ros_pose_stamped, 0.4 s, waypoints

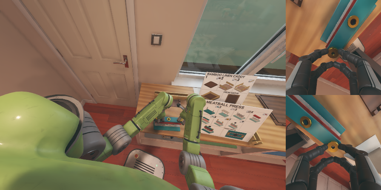R 460 -158 909, -4 -6 -100, 87 -48 0, 23, tips 18 -20 147, 18 19 146, -18 5 141, -18 -5 141. L 405 33 910, -5 4 -100, -67 -75 0, 22, tips 19 18 147, 18 -20 146, -18 -5 142, -18 5 142. Base. Camera 101 26 1610, 55 22 -81, 37 -93 0
right_pose: {position: {x: 0.4605, y: -0.1577, z: 0.9091}, orientation: {x: 0.861, y: 0.507, z: -0.030, w: 0.015}}
right_gripper: {position: 0.0225}
right_thumb: {thumb_x: 0.0182, thumb_y: -0.0198, thumb_z: 0.1466}
right_index: {index_x: 0.0184, index_y: 0.0187, index_z: 0.1458}
right_middle: {middle_x: -0.0184, middle_y: 0.0051, middle_z: 0.1413}
right_ring: {ring_x: -0.0184, ring_y: -0.0049, ring_z: 0.1411}
left_pose: {position: {x: 0.4047, y: 0.0334, z: 0.9103}, orientation: {x: -0.934, y: 0.356, z: 0.029, w: 0.012}}
left_gripper: {position: 0.0216}
left_thumb: {thumb_x: 0.0187, thumb_y: 0.0178, thumb_z: 0.1465}
left_index: {index_x: 0.0184, index_y: -0.0198, index_z: 0.1465}
left_middle: {middle_x: -0.0184, middle_y: -0.0052, middle_z: 0.1419}
left_ring: {ring_x: -0.0184, ring_y: 0.0054, ring_z: 0.1419}
base: {forward: 0.0000, left: 0.0000, turn_left: 0.000}

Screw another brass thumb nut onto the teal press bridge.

right_pose: {position: {x: 0.4592, y: -0.1576, z: 0.9082}, orientation: {x: 0.893, y: 0.449, z: -0.032, w: 0.016}}
right_gripper: {position: 0.0085}
right_thumb: {thumb_x: 0.0184, thumb_y: 0.0086, thumb_z: 0.1333}
right_index: {index_x: 0.0184, index_y: -0.0191, index_z: 0.1254}
right_middle: {middle_x: -0.0184, middle_y: -0.0157, middle_z: 0.1287}
right_ring: {ring_x: -0.0184, ring_y: 0.0165, ring_z: 0.1285}
left_pose: {position: {x: 0.4038, y: 0.0357, z: 0.9096}, orientation: {x: -0.910, y: 0.413, z: 0.031, w: 0.016}}
left_gripper: {position: 0.0068}
left_thumb: {thumb_x: 0.0188, thumb_y: -0.0022, thumb_z: 0.1375}
left_index: {index_x: 0.0174, index_y: 0.0092, index_z: 0.1335}
left_middle: {middle_x: -0.0184, middle_y: 0.0078, middle_z: 0.1348}
left_ring: {ring_x: -0.0184, ring_y: -0.0076, ring_z: 0.1349}
base: {forward: 0.0000, left: 0.0006, turn_left: 0.000}
